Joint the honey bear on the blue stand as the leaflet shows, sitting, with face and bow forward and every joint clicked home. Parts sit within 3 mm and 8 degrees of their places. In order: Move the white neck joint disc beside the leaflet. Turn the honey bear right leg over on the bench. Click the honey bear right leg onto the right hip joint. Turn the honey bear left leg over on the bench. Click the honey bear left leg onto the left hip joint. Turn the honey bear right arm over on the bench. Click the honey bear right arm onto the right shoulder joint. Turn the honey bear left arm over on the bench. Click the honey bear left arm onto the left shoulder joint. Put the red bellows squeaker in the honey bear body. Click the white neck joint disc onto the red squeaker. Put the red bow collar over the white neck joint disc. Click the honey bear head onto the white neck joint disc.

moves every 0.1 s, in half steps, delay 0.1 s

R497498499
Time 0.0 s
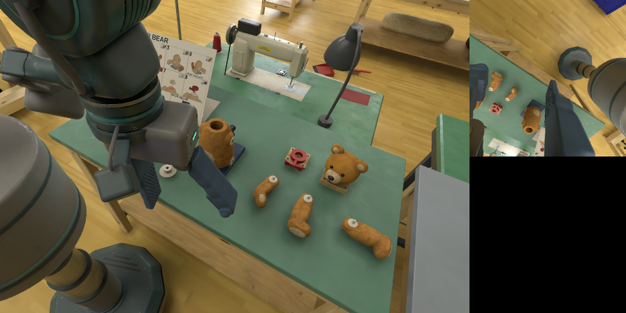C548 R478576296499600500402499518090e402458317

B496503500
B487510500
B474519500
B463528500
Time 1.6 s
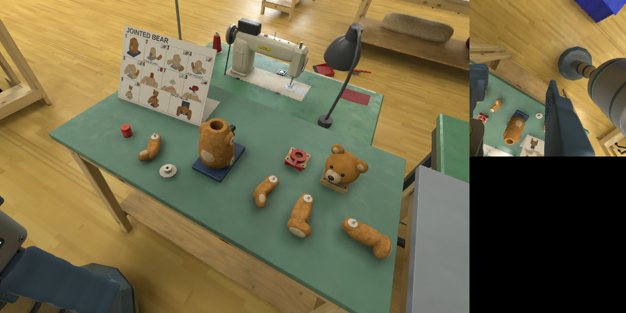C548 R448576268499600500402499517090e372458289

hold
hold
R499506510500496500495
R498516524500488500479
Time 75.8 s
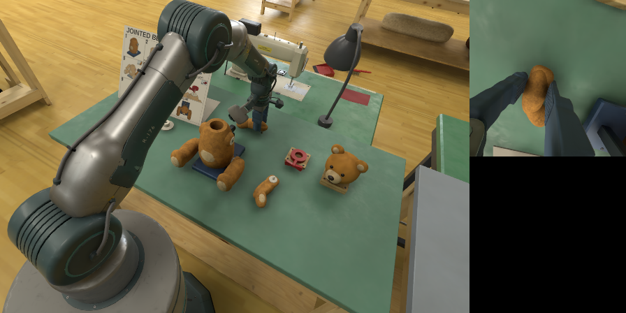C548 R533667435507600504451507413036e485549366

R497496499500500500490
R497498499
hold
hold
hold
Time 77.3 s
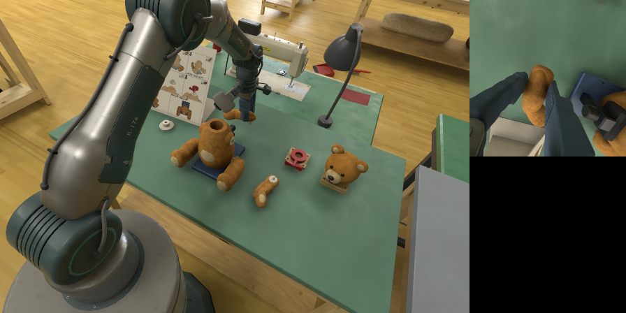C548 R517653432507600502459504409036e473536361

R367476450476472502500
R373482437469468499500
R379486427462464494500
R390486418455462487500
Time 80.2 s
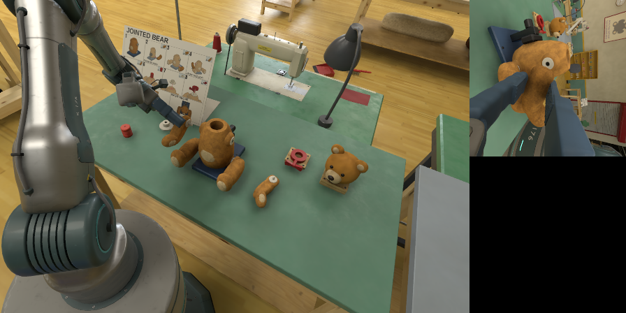C548 R467633399580537453504419442036e424535369

R513502502498498501500
R524504505
R530506504499498503500
R527504498
R522500494
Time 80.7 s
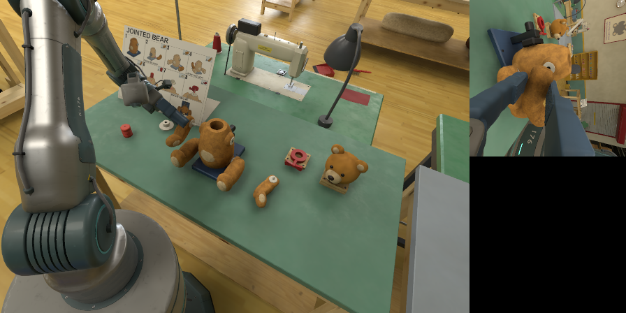C548 R470634400580538454506418443036e426535370

R517498493
R516498491
R518498487498500501500
R520498486
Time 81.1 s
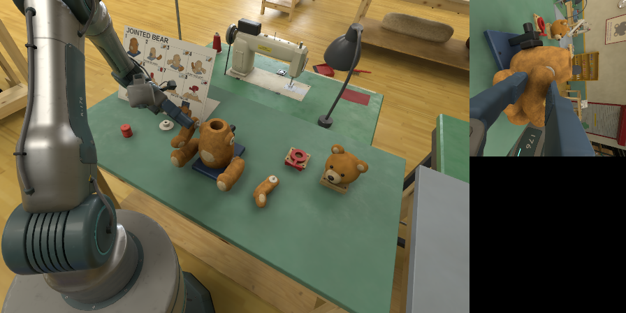C548 R474634399580538454506418443036e428535370

R523498487
R524498486
R523498487
R521498488
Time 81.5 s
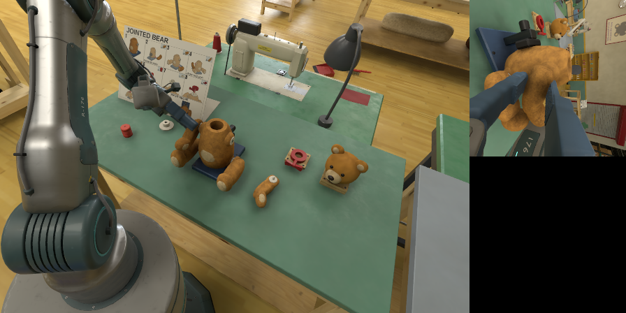C548 R477634397580539454507418443036e430534369

hold
R509498495
R500498500
R495498503
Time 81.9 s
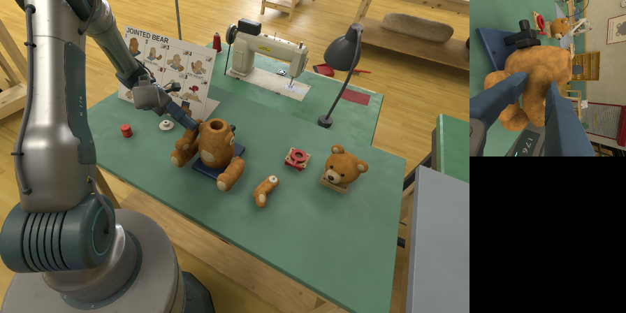C548 R477634397579539454507418443036e431533369

R491498505
R491498505
R491498505
hold
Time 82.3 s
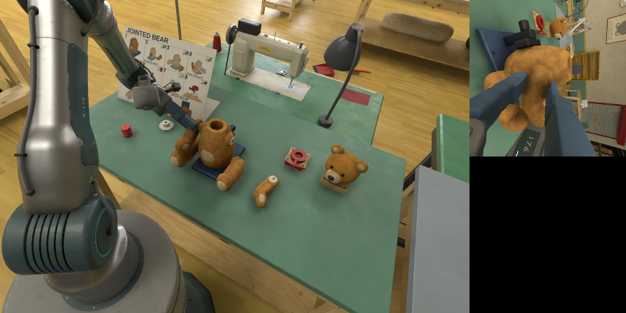C548 R477634397580539454507418443036e430534369

hold
R497498502
R502498499500500500517
hold
hold
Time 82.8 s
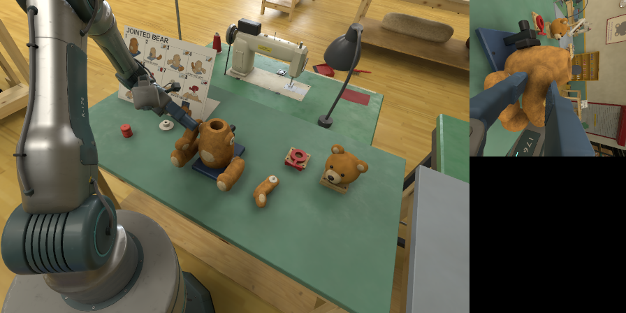C548 R477634397580539454507418443036e430534369

hold
hold
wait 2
R497496502
R489492504
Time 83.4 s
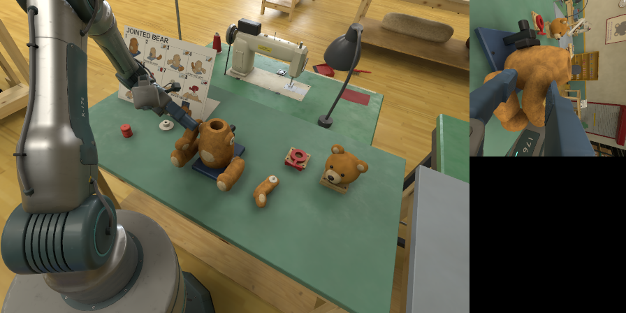C548 R477634397580538454507418443053e430534369

R475482512
R460474519
R451470524
R450472525
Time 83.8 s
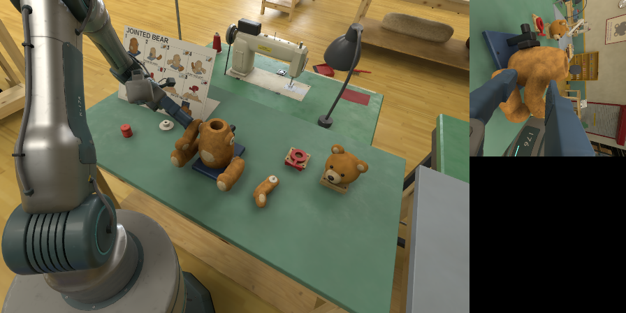C548 R471631400580539454507418443053e428533369

R461476520
R475484512
R490492503
hold
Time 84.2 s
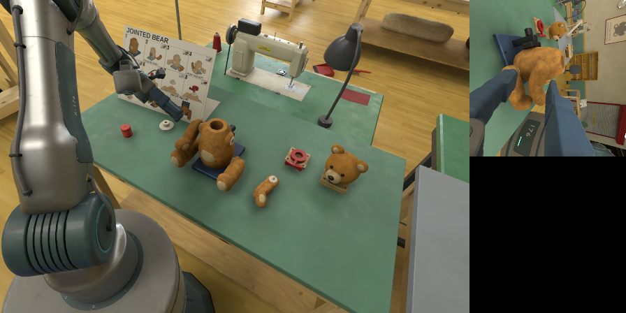C548 R464627404580539454507418443053e424534368

hold
R502496483506506499500
R502494467512516497503
R504488435526530497500
R505484409537544497500
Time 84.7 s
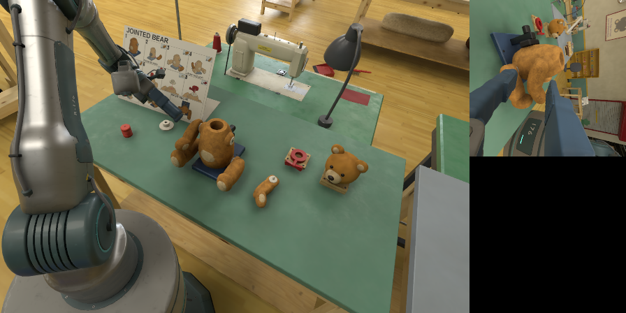C548 R464627401578540452503420440056e424532367

R506482383548558495500
R503482373552568493503
R504484380552572493500
R505488393548574491500
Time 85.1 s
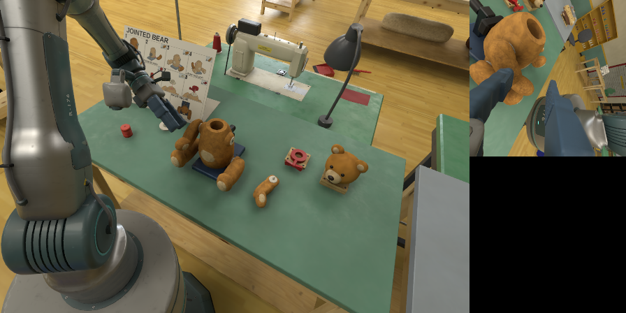C548 R465624381561553441476442423059e431520354

R507496413544578488500
R507502429539582487500
R511506443536582486500
R515506450533582485500
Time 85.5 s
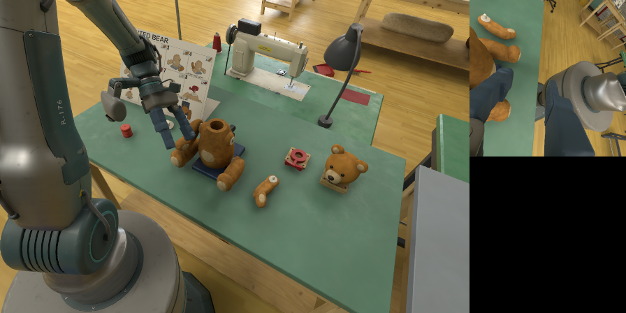C548 R466623363533569436433469433059e440510338

R524508461530582485500
R533512474526582485500
R546516487522582485500
R556520498520582486500
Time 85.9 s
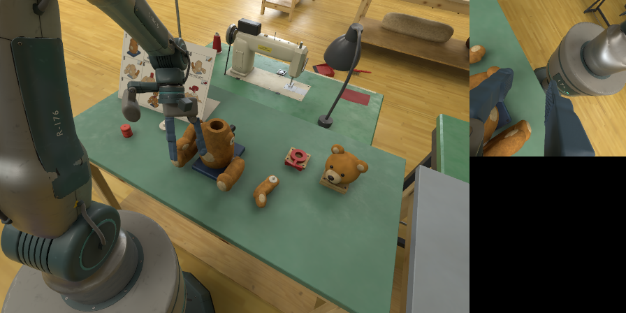C548 R471625355504581441403488477059e447507328

R574524508517580486500
R589530513514576488500
R606540524510568490500
R616546530508558491500
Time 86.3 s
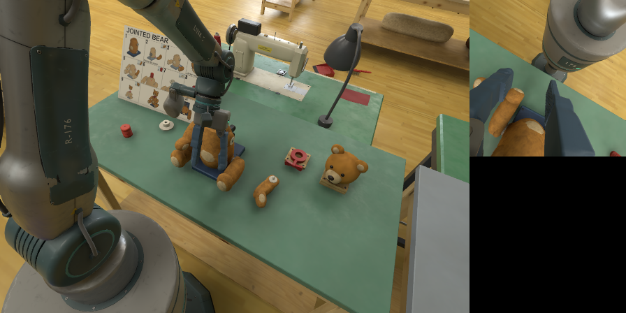C548 R485630356482587455405497532059e458509328

R620554537507544489500
R619558538506532490500
R616562541507522492500
R614564541505516493500
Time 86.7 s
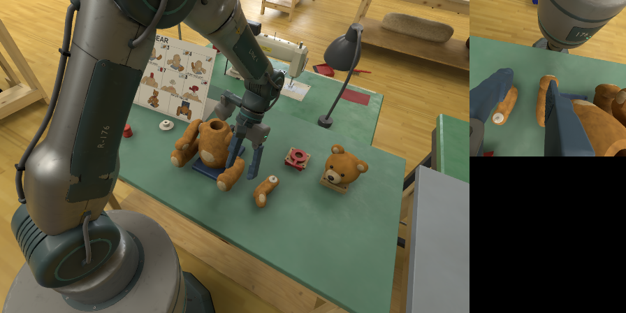C548 R508641363473590467422499563059e477518335

R604560539505510493500
R587552535503508494500
R560534523504504495500
R533520513502502496500
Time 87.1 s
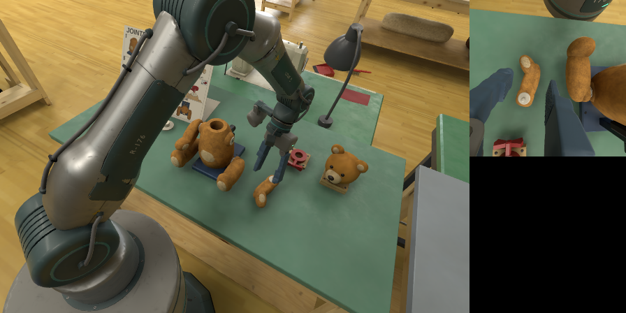C548 R530653371472592472429500571059e492532342

R513508506
R505502504
R501500502
R500500500
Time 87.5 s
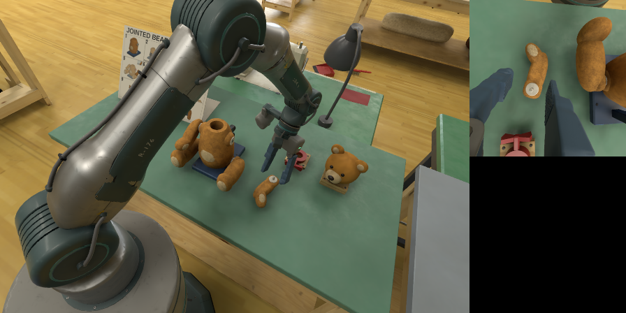C548 R535657373473593473430500571059e496536343

hold
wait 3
R497496499
R496496500
hold
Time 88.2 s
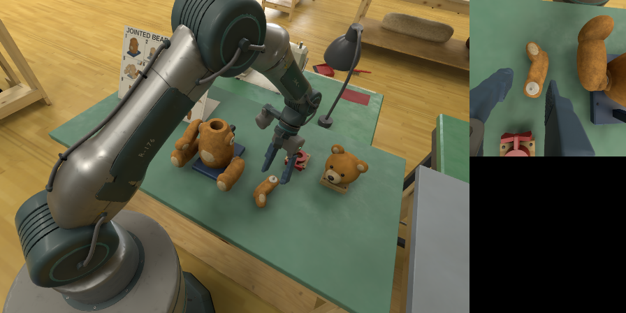C548 R535657373473593473430500571059e496536343

hold
hold
R494508494
R490520490
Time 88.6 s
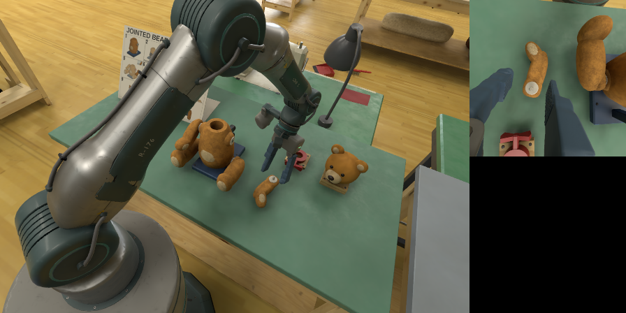C548 R535657373473593473430500571059e496536343

R483538482
R483550478502500499497
R485550478
R490538483500500500496
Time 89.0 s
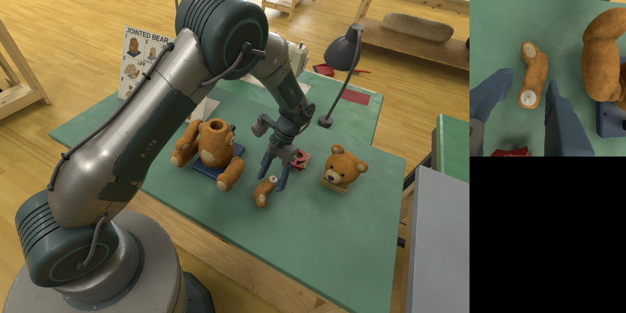C548 R532665370473593474430500571059e497538344

R493522488
R495512491
hold
hold
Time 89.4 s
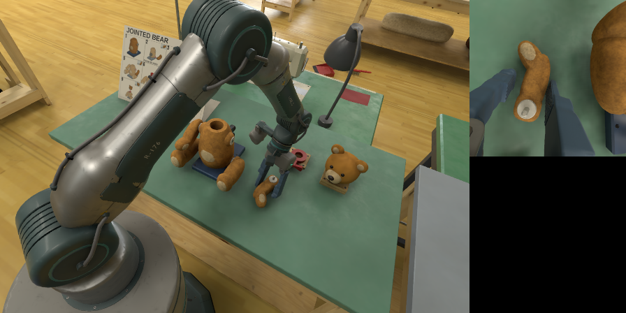C548 R531670368473593473430500571055e499540344

hold
R497496499502500499480
hold
hold
R499498498
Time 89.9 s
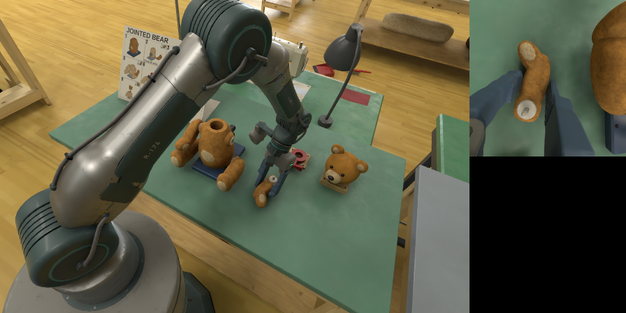C548 R531670368473593474430500571041e498539344

hold
R499498498500500500494
hold
hold
R497490499
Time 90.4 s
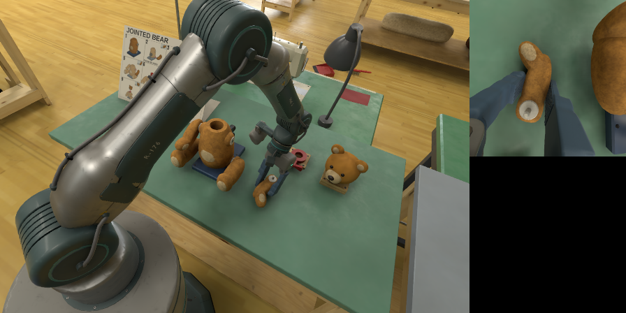C548 R531670368473593474430500571040e499540344

R499480498499500498500
R503466498499504491500
R510458497499512482500
R523456496497524467500
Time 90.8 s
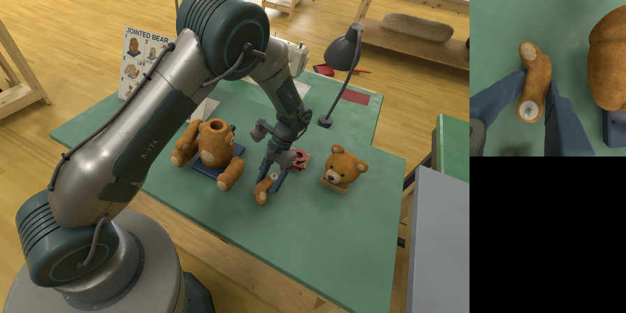C548 R532666368476594474431503572040e497537343

R534462494495536452500
R544472493495544439500
R549480493494548430500
R551482492495550427500
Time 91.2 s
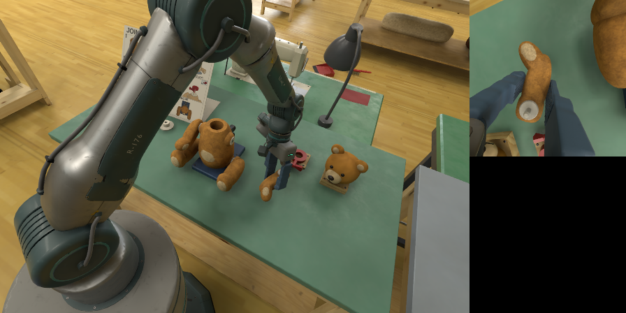C548 R540660367502597474457524587040e490529340

R552482491495552424500
R552480491494552425500
R552480491494552425500
R551478489494550425500
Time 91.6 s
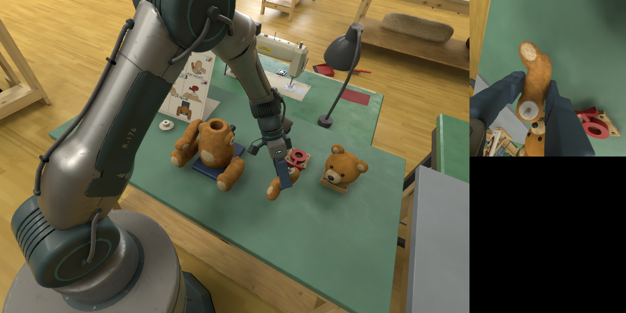C548 R550657365537585463506538592040e484528344

R549476485493552423500
R548474486493552423500
R545476486492552426500
R539478487492546431500
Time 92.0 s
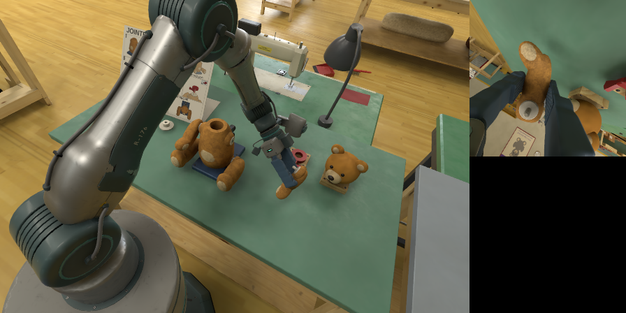C548 R560652363557559443555525580040e486537354

R532480488493540440500
R522484490494530457500
R512490493496518472500
R504494495496508486500
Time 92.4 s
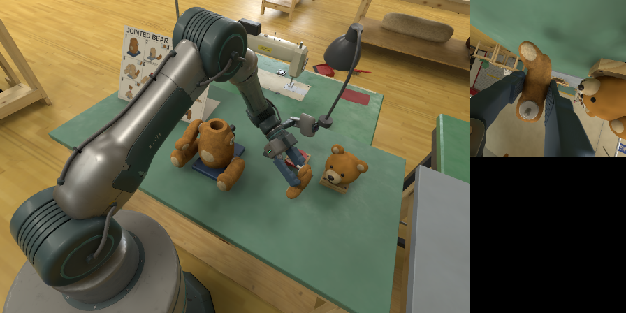C548 R567649362557536426578503562040e491551362

R501496497499504494500
hold
hold
hold
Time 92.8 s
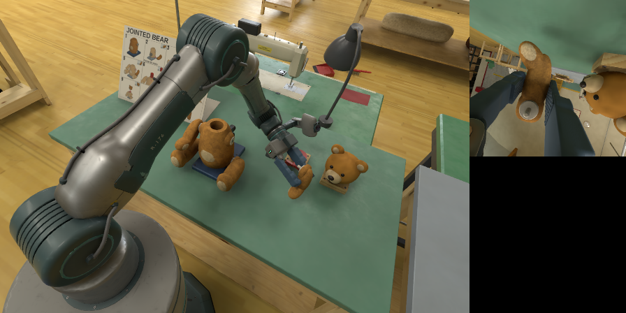C548 R567649361557533424580500560040e493554363

R496504500
R492512502
R489524509
R486534512
R484534516
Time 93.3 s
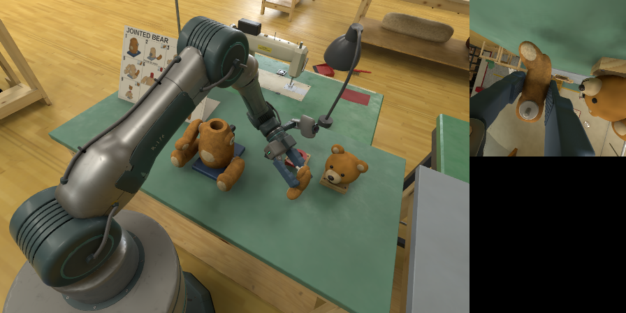C548 R566652362557533424580500560040e493556365

R482526517
R479514524503500501500
R473512529507500505500
R466518538519500512500
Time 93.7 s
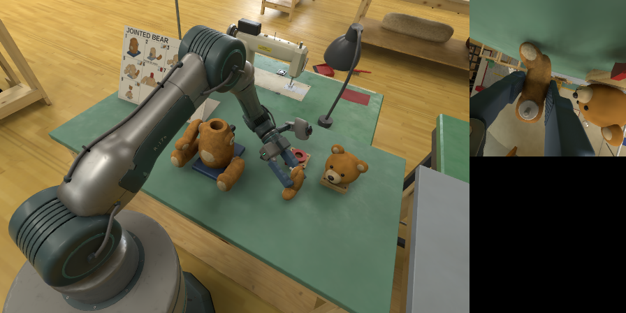C548 R564657366557532424580501560040e492561368

R466520541533500520500
R467528540548500530500
R468530537556500537500
R472532535555500540500
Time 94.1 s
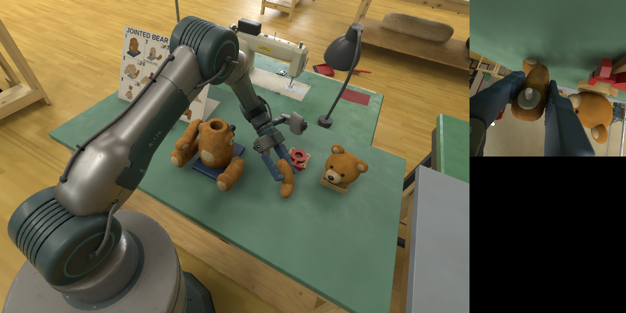C548 R557661374551552431580501560040e488555368

R476530530551500535500
R482524522539500528500
R489514513526500517510
R493506504514500508509
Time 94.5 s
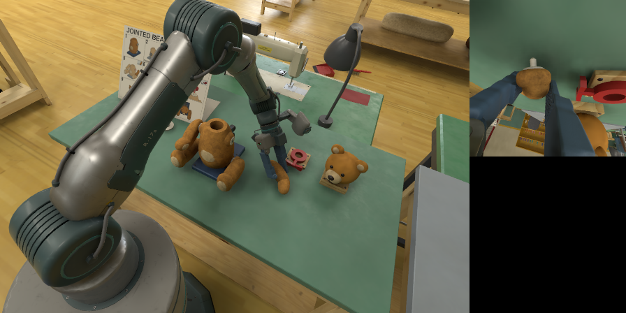C548 R553667380535581453580500560039e489545360

hold
hold
R499496498504500502500
R498496504508500509500
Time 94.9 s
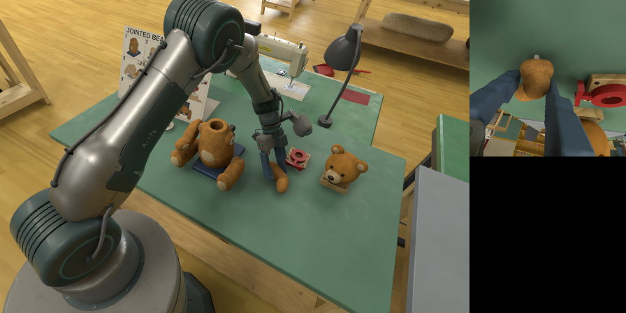C548 R552668381532584457580500560048e489544358

R496496509515500519500
R493498516529500534500
R490498519539500544500
R492496518537500541500
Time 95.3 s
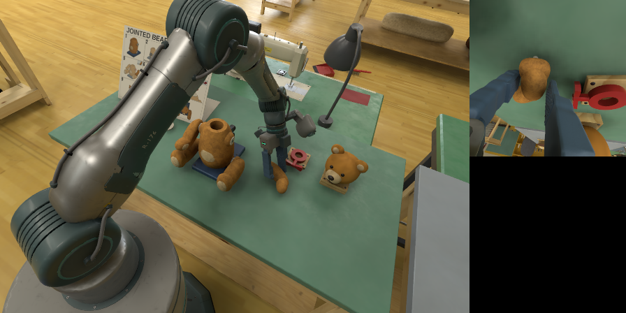C548 R551668383521592466580504560048e492542354

R492496514529498530500
R492498509516498516500
hold
hold
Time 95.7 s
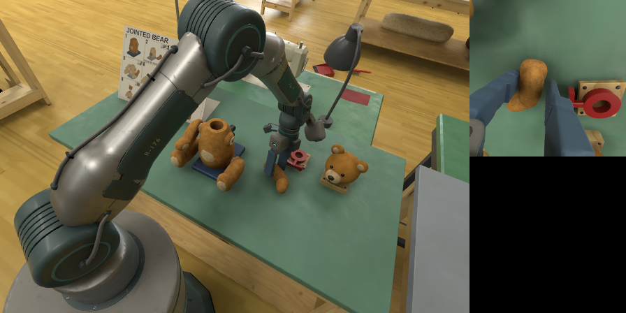C548 R550668386500599485578509562048e497541348

R498496497
hold
hold
R492498498506500506500
